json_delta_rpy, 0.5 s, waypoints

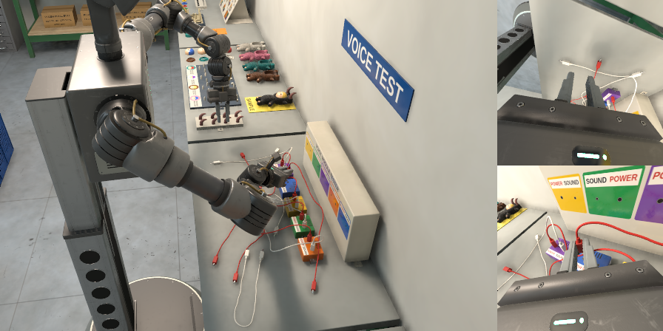R 575 84 96, 76 54 -36, 57 -82 -2, 12. L 390 390 152, -2 -34 -94, 100 4 -3, 24. Base. Camera 180 -1137 1086, 16 78 -60, 98 -20 0

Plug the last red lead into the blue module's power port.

{"right": {"position": {"x": 1.0, "y": 7.4, "z": -17.9}, "rotation": {"roll": 1.1, "pitch": -3.7, "yaw": 0.0}, "grip": 0.00}, "left": {"position": {"x": 0.0, "y": -0.1, "z": -0.2}}}
